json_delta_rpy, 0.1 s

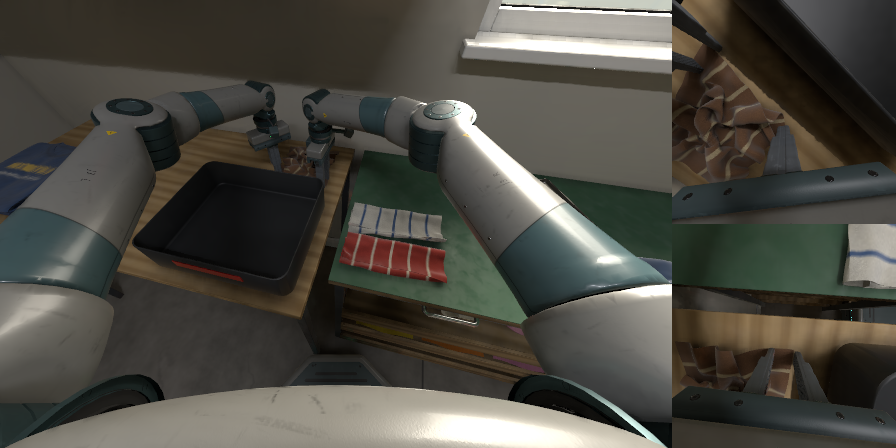R 747 45 13, 2 -1 -100, -95 31 -2, 35. L 800 217 14, 0 0 -100, -60 80 0, 0. Base. Head 0 52. Camera 131 1 552, 61 0 -79, 0 -100 0

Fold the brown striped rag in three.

{"left": {"position": {"x": 0.3, "y": -0.5, "z": 0.4}}}
